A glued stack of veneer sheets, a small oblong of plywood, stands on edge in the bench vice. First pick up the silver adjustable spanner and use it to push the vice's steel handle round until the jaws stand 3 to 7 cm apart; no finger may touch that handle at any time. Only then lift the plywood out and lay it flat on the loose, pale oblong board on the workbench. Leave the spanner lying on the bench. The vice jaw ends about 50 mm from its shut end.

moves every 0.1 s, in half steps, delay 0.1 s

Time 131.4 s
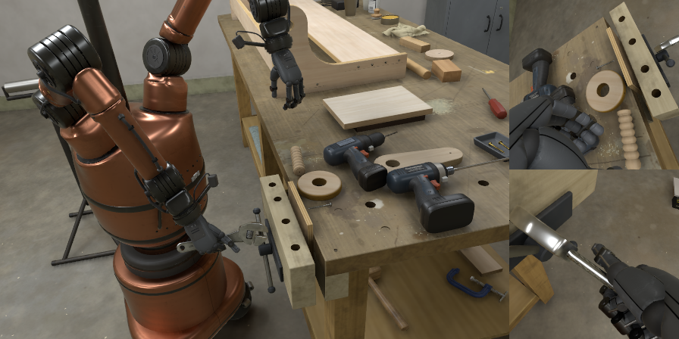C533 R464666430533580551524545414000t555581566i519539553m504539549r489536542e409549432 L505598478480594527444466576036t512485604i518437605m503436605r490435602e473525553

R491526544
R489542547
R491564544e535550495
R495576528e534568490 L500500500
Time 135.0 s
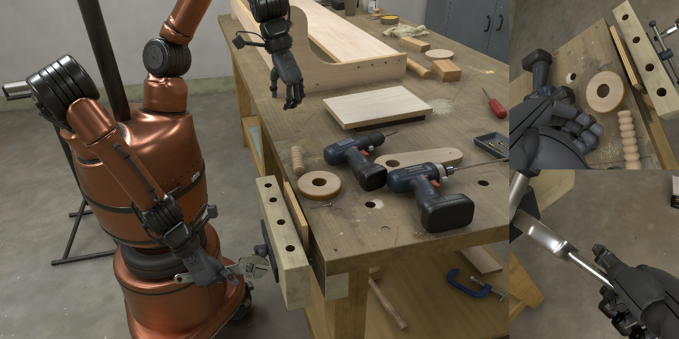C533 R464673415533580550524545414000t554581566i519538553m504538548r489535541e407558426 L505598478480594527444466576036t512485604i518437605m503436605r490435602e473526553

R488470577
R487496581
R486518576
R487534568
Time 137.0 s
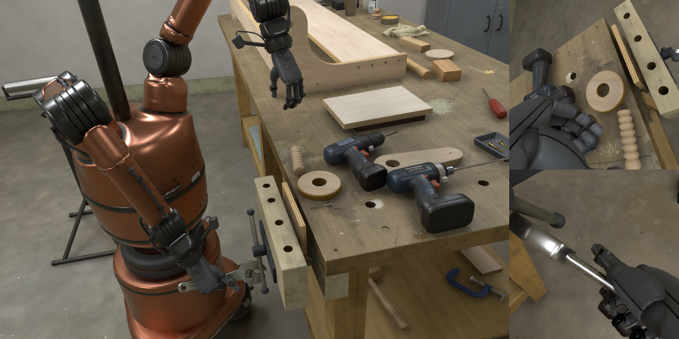C533 R462688420531580551525545414000t555580567i519537553m504537548r489535541e409569423 L505598478480594527444466576036t512485604i518437605m503436605r490435602e472526553

R505416467
R499414502
R495422533
R492440557
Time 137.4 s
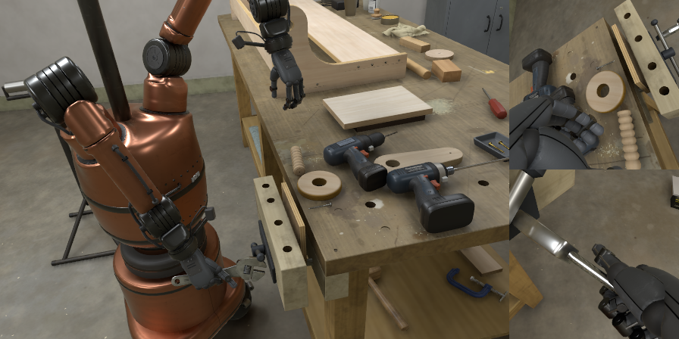C533 R462674415532580551524545414000t554581566i519538553m504538548r489535541e406559425 L505598478480594527444466576036t512485604i518437605m503436605r490435602e472526553

R490462573
R487490579
R485512578
R487534570e530518506
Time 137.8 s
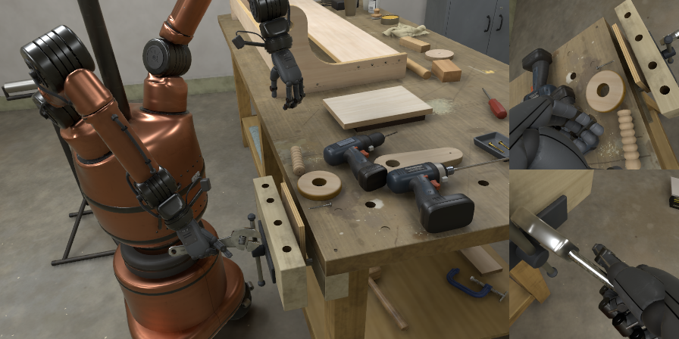C533 R460666428533580550524545414000t554581566i519538553m504538548r489535541e407549431 L505598478480594527444466576036t512485604i518437605m503436605r490435602e472526553

R488550562e539536501
R489568549
R495580524
R501580487
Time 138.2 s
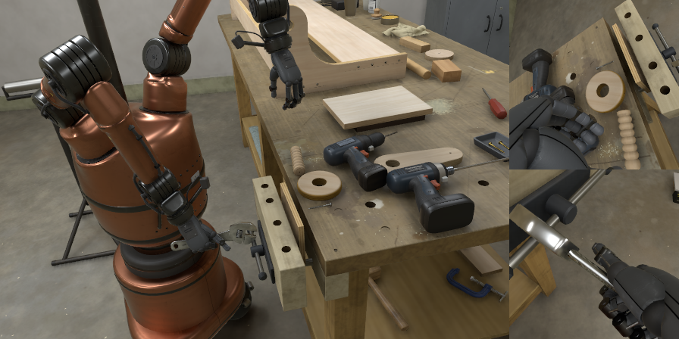C533 R458676441534579550524544414000t555581566i519538552m504538548r489535541e413556431 L505598478480594527444466576036t512485604i518437605m503436605r490435602e473525553

R506570459
R508546438
R509522426
R510496422
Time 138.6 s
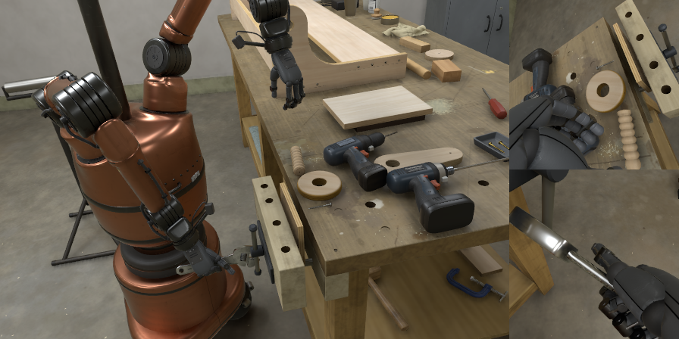C533 R459691434533579551525545414000t555581566i519538552m504538548r489535541e414571425 L505598478480594527444466576036t512485604i518437605m503436605r490435602e473525553

R509476424
R507456434
R508438443
R505420461
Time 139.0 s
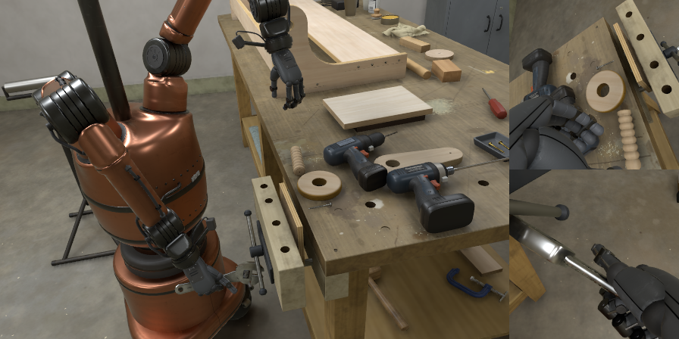C533 R460688419531580551525545414000t554580567i519537553m503537548r489535541e409570422 L505598478480594527444466576036t512485604i518437605m503436605r490435602e473525553

R502414490
R497420524r500503498
R492432553
R488456571
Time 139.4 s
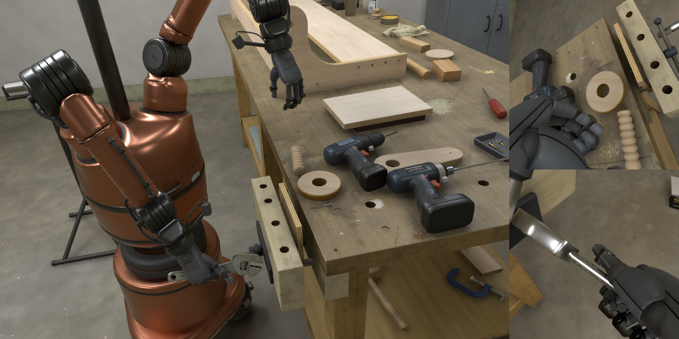C533 R460670417533580550524545414000t554581566i519538553m504538548r489535541e405552428 L505598478480594527444466576036t512485604i518437605m503436605r490435602e473525553

R487482579
R487508579
R488526573
R488546562
